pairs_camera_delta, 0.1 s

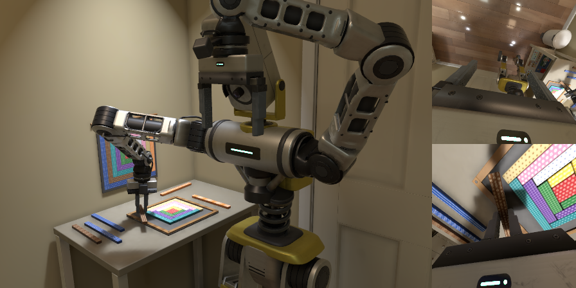R -294 258 1485, -5 98 20, 95 -1 32, 19. L 27 -34 669, 3 97 22, -72 -14 68, 110. Base. Camera 628, -3 -97 -22

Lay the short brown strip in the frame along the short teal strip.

R: position x=+62 y=-3 z=+0 rotation rx=+0.1 ry=+18.3 rz=+7.4 grip=-19 | L: position x=+0 y=+0 z=+0
